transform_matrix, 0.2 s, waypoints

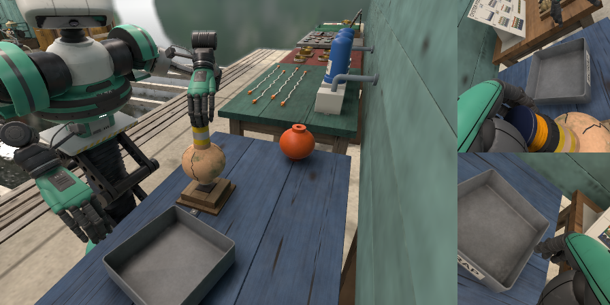R 371 -286 906, -7 0 -100, 100 0 -7, 96, tips 15 -12 123, 21 106 124, 4 106 125, -13 107 122, -28 104 102. L 426 79 1022, 0 0 -100, -42 91 0, 49, tips 15 -15 124, 21 -77 125, 4 -79 125, -12 -78 122, -28 -80 109. Base. Camera 868 -473 1335, -45 72 -53, 86 51 -3
right matrix: 0.000 0.998 -0.067 0.371 1.000 0.000 0.003 -0.286 0.003 -0.067 -0.998 0.906; gripper: 0.096; thumb: 0.015 -0.012 0.123; index: 0.021 0.106 0.124; middle: 0.004 0.106 0.125; ring: -0.013 0.107 0.122; little: -0.028 0.104 0.102
left matrix: -0.906 -0.423 0.004 0.426 -0.423 0.906 0.003 0.079 -0.005 0.001 -1.000 1.022; gripper: 0.049; thumb: 0.015 -0.015 0.124; index: 0.021 -0.077 0.125; middle: 0.004 -0.079 0.125; ring: -0.012 -0.078 0.122; little: -0.028 -0.080 0.109
base: 0.000 0.000 0.000

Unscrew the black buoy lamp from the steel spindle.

right matrix: 0.000 0.998 -0.068 0.371 1.000 0.001 0.003 -0.286 0.003 -0.068 -0.998 0.906
left matrix: -0.906 -0.423 0.004 0.426 -0.423 0.906 0.003 0.079 -0.005 0.002 -1.000 1.021; gripper: 0.048; thumb: 0.015 -0.013 0.124; index: 0.022 -0.077 0.125; middle: 0.004 -0.074 0.125; ring: -0.012 -0.073 0.122; little: -0.028 -0.075 0.109
